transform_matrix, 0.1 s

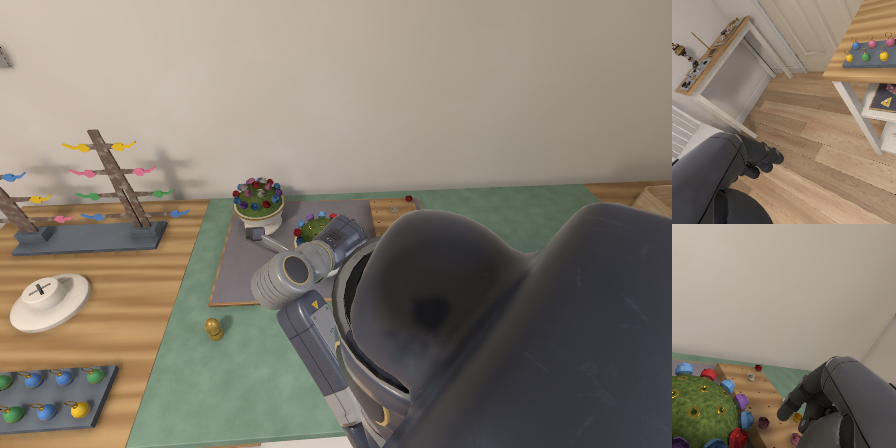R 289 -481 147, 8 -51 -86, -18 -85 49, 16, tips 15 25 124, 16 69 125, 6 44 75, -10 40 66, -22 39 59. L 422 444 294, 0 0 -100, -100 0 0, 96, tips 15 12 123, 21 -106 124, 4 -106 125, -13 -107 122, -28 -104 102. Base. Head -60 43. Camera 73 -70 638, 36 -63 -68, -87 -50 0
right matrix: 0.980 -0.181 0.081 0.289 -0.115 -0.854 -0.507 -0.481 0.161 0.487 -0.858 0.147; gripper: 0.016; thumb: 0.015 0.025 0.124; index: 0.016 0.069 0.125; middle: 0.006 0.044 0.075; ring: -0.010 0.040 0.066; little: -0.022 0.039 0.059
left matrix: -0.001 -1.000 -0.002 0.422 -1.000 0.001 -0.003 0.444 0.003 0.002 -1.000 0.294; gripper: 0.096; thumb: 0.015 0.012 0.123; index: 0.021 -0.106 0.124; middle: 0.004 -0.106 0.125; ring: -0.013 -0.107 0.122; little: -0.028 -0.104 0.102
base: 0.000 0.000 0.000
head: -1.051 0.751

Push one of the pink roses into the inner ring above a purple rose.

right matrix: 0.985 -0.161 0.058 0.272 -0.129 -0.921 -0.368 -0.527 0.112 0.355 -0.928 0.136; index: 0.015 0.068 0.125; middle: 0.006 0.044 0.074; little: -0.021 0.039 0.059
left matrix: -0.001 -1.000 -0.003 0.422 -1.000 0.001 -0.003 0.444 0.003 0.003 -1.000 0.294
head: -1.048 0.751
